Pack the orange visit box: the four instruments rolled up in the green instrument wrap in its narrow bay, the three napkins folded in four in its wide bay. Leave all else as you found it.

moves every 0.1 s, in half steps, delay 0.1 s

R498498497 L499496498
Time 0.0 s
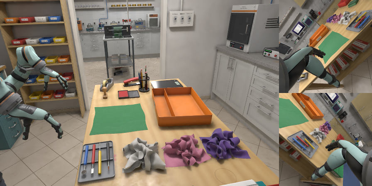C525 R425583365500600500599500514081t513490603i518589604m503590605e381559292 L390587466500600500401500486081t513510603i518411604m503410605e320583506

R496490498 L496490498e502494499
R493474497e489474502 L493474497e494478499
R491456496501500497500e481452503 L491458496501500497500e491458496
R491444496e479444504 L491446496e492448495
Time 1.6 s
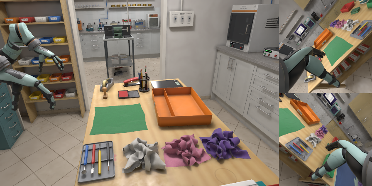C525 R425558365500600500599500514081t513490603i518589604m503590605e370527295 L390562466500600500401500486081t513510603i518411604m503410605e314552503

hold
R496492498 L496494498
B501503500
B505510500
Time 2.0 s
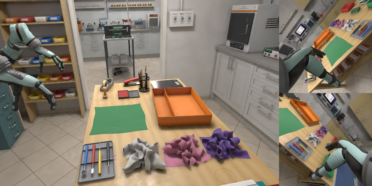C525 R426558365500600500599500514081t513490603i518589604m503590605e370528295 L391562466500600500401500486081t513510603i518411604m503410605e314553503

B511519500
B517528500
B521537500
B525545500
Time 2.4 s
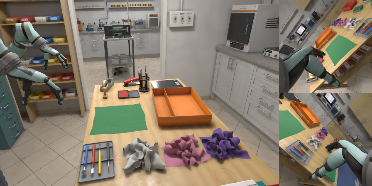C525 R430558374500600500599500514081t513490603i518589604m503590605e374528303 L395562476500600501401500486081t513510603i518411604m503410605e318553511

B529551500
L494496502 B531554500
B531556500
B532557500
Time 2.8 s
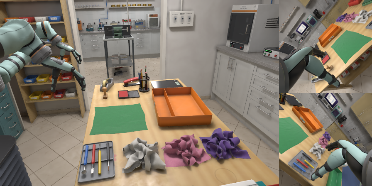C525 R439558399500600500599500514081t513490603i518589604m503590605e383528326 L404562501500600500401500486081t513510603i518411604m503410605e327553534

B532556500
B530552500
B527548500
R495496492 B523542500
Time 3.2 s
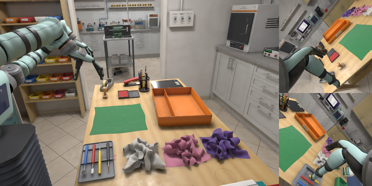C525 R450558425500600500599500514081t513490603i518589604m503590605e393528352 L415563527500600500401500486081t513510603i518411604m503410605e337553560

B519534500
B514525500
B509516500
hold
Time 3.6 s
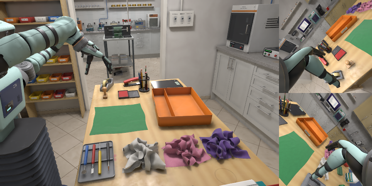C525 R455558440500600500599500514081t513490603i518589604m503590605e399528367 L420563542500600500401500486081t513510603i518411604m503410605e344553577

hold
hold
hold
hold
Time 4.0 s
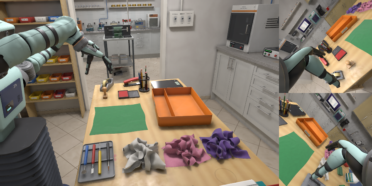C525 R455557439500600500599500514081t513490603i518589604m503590605e400528369 L420562541500600501401500486081t513510603i518411604m503410605e344553578

hold
hold
hold
hold
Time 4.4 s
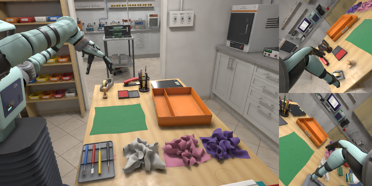C525 R455558440500600500599500514081t513490603i518589604m503590605e400528370 L420563542500600500401500486081t513510603i518411604m503410605e344553578

hold
R498508482t500502501i500498501m500497500
R499524465t500508501i500492501m500492500
R499538443t500511501i500489501m500488500
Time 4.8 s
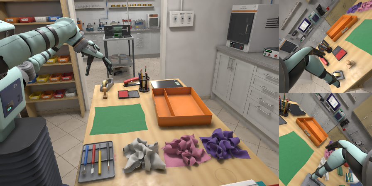C525 R455559438500600500599500514081t513491604i518588605m503588605e400528368 L420562542500600500401500486081t513510603i518411604m503410605e344553578

R498548430500498500500t500512500i500488500m500488500
R499556427t500511500i500489500m500488500
R498560430t500512500i500489500m500488500
R497562436t500514500i500489500m500488500
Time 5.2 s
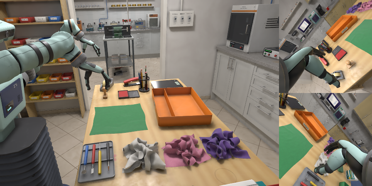C525 R455571423500600500599500515054t513505604i518572606m503573605e397534355 L420562541500600500401500486081t513510603i518411604m503410605e344553578

R497562440500498500500t500513500i500489500m500488500
R498564444t500511500i500488500m500488500
R496566446t500508500i500494500m500495500
R497568447t500503500i500495500m500496500
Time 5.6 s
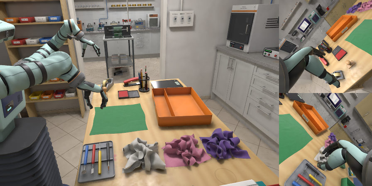C525 R455586411501600500599499516026t513520605i518558606m503558605e393542344 L420562541500600500401500486081t513510603i518411604m503410605e344553578

R498572452501498502500t500500499
R497574454t500505498i500494498m500496499
R495574458500498500500t500501500i500499500m500499500
R494560468t500504499i500497499m500499499
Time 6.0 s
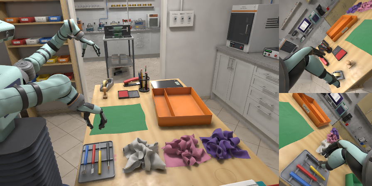C525 R455603400500600500599500517017t513524604i518553605m504555605e388549336 L420562541500600500401500486081t513510603i518411604m503410605e344553578

R496542479t501508498i500495499m500497499
R498522489t500499500i500502500m500501500
hold
Rt499495502m500502501
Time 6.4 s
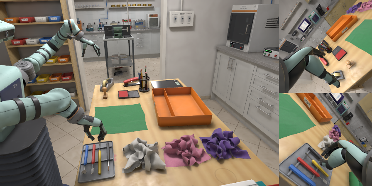C525 R455611396500600500599500517011t513528603i518551604m504553604e386553333 L420562541500600500401500486081t513510603i518411604m503410605e344553578

Rt500498501
hold
R497498499
R503504501
R515514502
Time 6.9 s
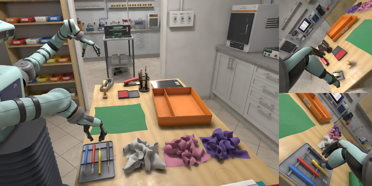C525 R455611396500600500599500517019t513524604i518555605m503555605e386553333 L420562541500600500401500486081t513510603i518411604m503410605e344553578

R527526504
R538536507500498500500
R535540506
R521536503
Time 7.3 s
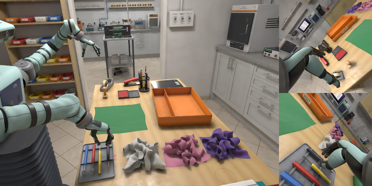C525 R461617397499600500598501518019t513524604i518555605m503555605e391556336 L420562541500600500401500486081t513510603i518411604m503410605e344553578

R508532502
R502526499e511506510
R497522499e509504506
R498520501
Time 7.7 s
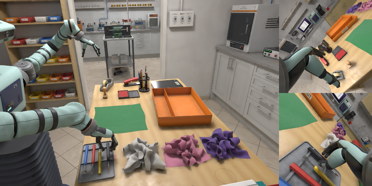C525 R464626398500600500598500518019t513524604i518555605m503555605e395559338 L420562541500600500401500486081t513510603i518411604m503410605e344553578

R498516501
R497510499
R497504499
R497500499
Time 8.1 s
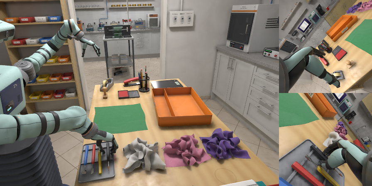C525 R464629398500600500598500518019t513524604i518555605m503555605e396560339 L420562541500600500401500486081t513510603i518411604m503410605e344553578

hold
hold
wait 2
R497494499
hold
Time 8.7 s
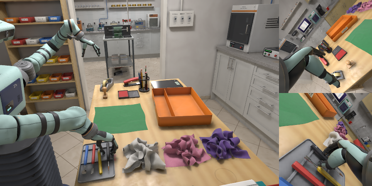C525 R464629398500600500598500518019t513524604i518555605m503555605e396560339 L420562541500600500401500486081t513510603i518411604m503410605e344553578

hold
hold
Rt500505500i500496500m500495500
hold
Ri500496500m500495500
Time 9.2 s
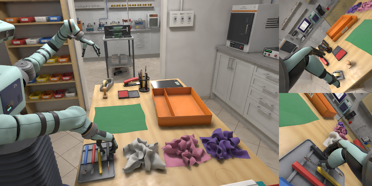C525 R464629398500600500598500518017t513525604i518555605m504554605e396560339 L420562541500600500401500486081t513510603i518411604m503410605e344553578

Rt500504500i500496500m500494500
Rt500504500i500496500
Rt500499500i500495500m500500499
Rt500503499i500499500m500499499
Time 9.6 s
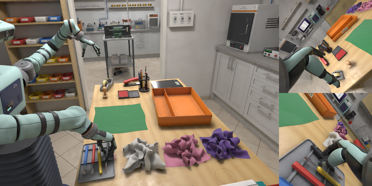C525 R464629398500600500598500518008t513528605i518550606m503548606e396560339 L420562541500600500401500486081t513510603i518411604m503410605e344553578

Rt501508497i500497498m500497498
Rt501513496i500496498m500496499
Ri499495498
Rt500507498i499496499m500497499
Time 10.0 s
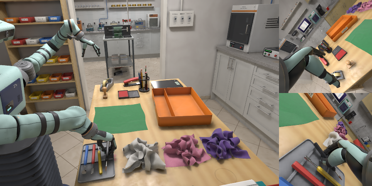C525 R464629398500600500598500518002t513532603i518547604m503547605e396560339 L420562541500600500401500486081t513510603i518411604m503410605e344553578

Ri500497499m500498499
hold
Rt501503499i500496499m500498500
hold
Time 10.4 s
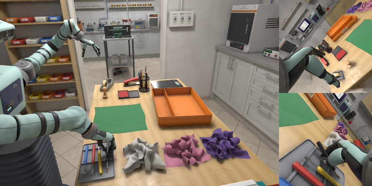C525 R464629398500600500598500518000t513537602i518546604m503544604e396560339 L420562541500600500401500486081t513510603i518411604m503410605e344553578

Rt500502499i500498499m501500500
R496496498499500498500t500496501i500503500m500505500
R496496498501500497500t500489502i500508501m500510501
R499496498502500496500t500487502i500510501m500511501
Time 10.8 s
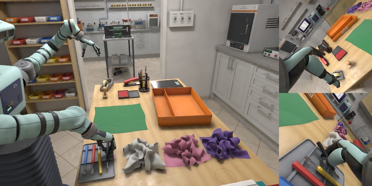C525 R464629398501600500598499518000t513535603i518547604m504546604e395560339 L420562541500600500401500486081t513510603i518411604m503410605e344553578

R499494498501500494500
R498494497501500494500
R496496498500500496500
R497496499
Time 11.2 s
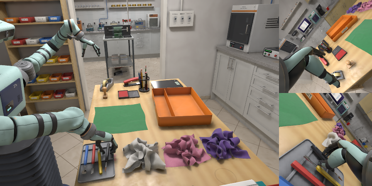C525 R464628397504600501598496518019t513524604i518556605m504555605e394560338 L420562541500600500401500486081t513510603i518411604m503410605e344553578

R497496499501500497500
hold
hold
hold
R498498497500506500500
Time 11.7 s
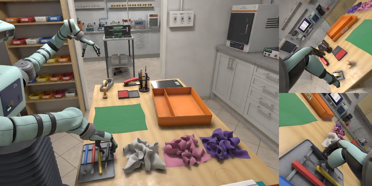C525 R464628397506600501598494518020t513523604i518556605m504556605e394561337 L420562541500600500401500486081t513510603i518411604m503410605e344553578

R500498496500510500500
R498498497500512500500
R497498495500512500500
R498496497500508500500
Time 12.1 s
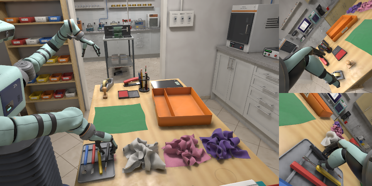C525 R464628397505600501599495513020t513523604i518556605m504556605e394561337 L420562541500600500401500486081t513510603i518411604m503410605e344553578

hold
R497498499
R497498499
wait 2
Rt500505500i500496500m500495500
hold
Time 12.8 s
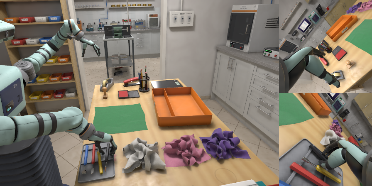C525 R464629396505600501600495508020t513523604i518556605m504556605e395561338 L420562541500600500401500486081t513510603i518411604m503410605e344553578

Ri500496500m500495500
Rt500504500i500496500m500495500
Rt499504500i500496500m500495500
Rt499499500i500495500m499500500
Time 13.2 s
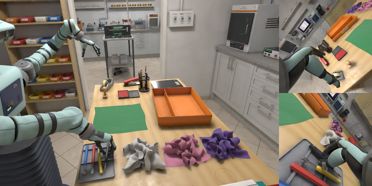C525 R464629396505600501600495508010t513528604i518551605m504550606e395561338 L420562541500600500401500486081t513510603i518411604m503410605e344553578

Rt500502499i500499499m500499499
Rt501507498i500497499m500497499
Rt501509498m500497499
hold
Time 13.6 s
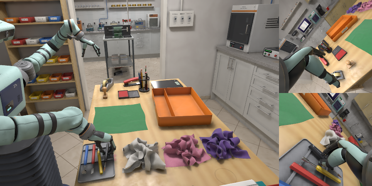C525 R464628396505600501600495508010t513527605i518549605m503550605e395561338 L420562541500600500401500486081t513510603i518411604m503410605e344553578

Ri499496499
Rm500496498
hold
R497494499
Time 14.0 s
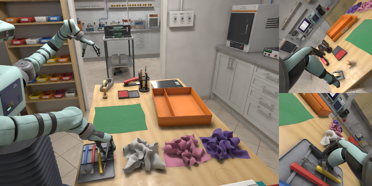C525 R464628396505600501600495508008t513529605i517550606m503549606e395561338 L420562541500600500401500486081t513510603i518411604m503410605e344553578

R497490499
R497486499
R497480499
R500476500
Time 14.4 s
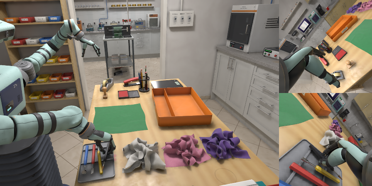C525 R463628396505600501600495508008t513529605i517550606m503549605e394560337 L420562541500600500401500486081t513510603i518411604m503410605e344553578

R498476501
R495474508500498500500
R491472523
R486472542498496501500
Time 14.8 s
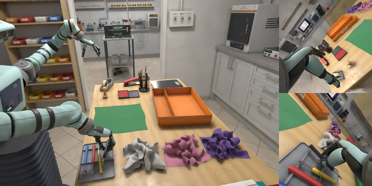C525 R463623396505600501599495508008t513529605i517550606m503549605e394558337 L420562541500600500401500486081t513510603i518411604m503410605e344553578

R483474558
R481480567500496500500t500507498m500498499
R480488570
R480494572501496502500
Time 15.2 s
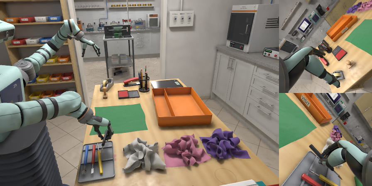C525 R461618407505600500599495511008t513529605i517550606m503549605e398556343 L420562541500600500401500486081t513510603i518411604m503410605e344553578

R477498579
R474498585502498499500
R474500590502498499500
R474500593500496500500
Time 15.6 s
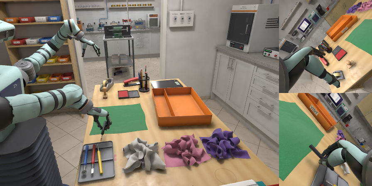C525 R456617426505600501599495514008t513529605i517550606m503549605e406556354 L420562541500600500401500486081t513510603i518411604m503410605e344553578

R474502593
R473502588
R476502582502496499500
R480504570
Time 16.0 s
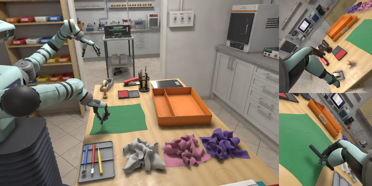C525 R451618444504600500599496515008t513529605i517550606m503549605e414556371 L420562541500600500401500486081t513510603i518411604m503410605e344553578

R484506557
R487512546502498499500
R488522536
R491524527
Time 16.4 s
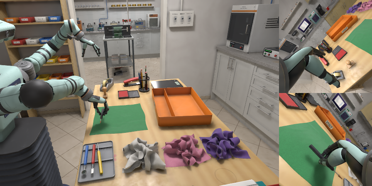C525 R447621460505600501598495517008t513529605i517550606m503549605e417557384 L420562542500600500401500486081t513510603i518411604m503410605e344553578

R495520518500500500500
R495512508
R497504502
hold
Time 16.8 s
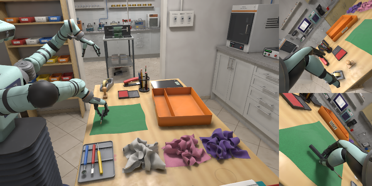C525 R446626465505600501598495517008t513529605i517550606m503549605e418560389 L420562542500600500401500486081t513510603i518411604m503410605e344553578

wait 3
R498498497
hold
R498496497
R498496497
Rt499507498
hold
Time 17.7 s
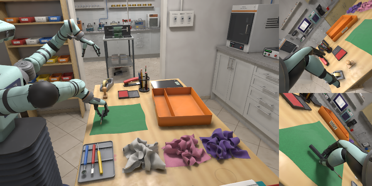C525 R446626465505600501598495517008t513529605i517550606m503549605e418560389 L420562542500600500401500486081t513510603i518411604m503410605e344553578

R499498498
R499502498
R498504497500498500500
R498508497500496500500
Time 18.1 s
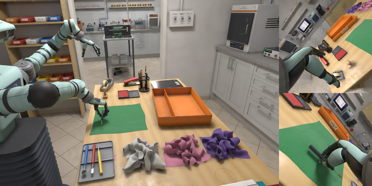C525 R446626465505600501598495517008t512529605i517550606m503550605e418560389 L420562542500600500401500486081t513510603i518411604m503410605e344553578

R499510498500496500500
R499510498501496497500
R498508497
R498506497500498500500
